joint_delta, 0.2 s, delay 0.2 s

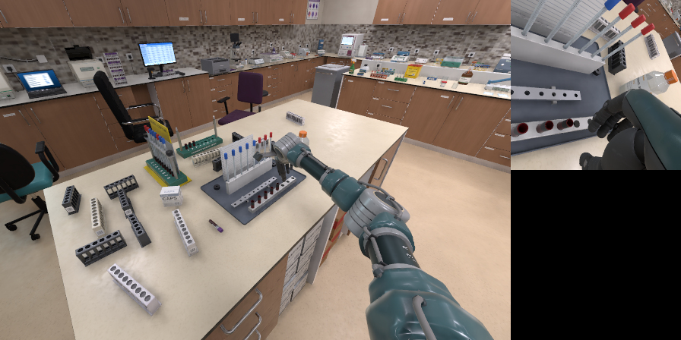R joints 61 49 -50 60 40 -67 28, 678 -475 133, -9 -15 -98, 92 -40 -2, 27, tips 15 26 124, 21 67 125, 4 68 125, -12 68 122, -28 71 109. Torso joints 897. Base. Head -29 35. Camera 132 -48 655, 71 -39 -58, -48 -88 0

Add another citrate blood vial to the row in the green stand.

R512422498321537640325499t500500500r500501500l500500500 B500500500 E501499
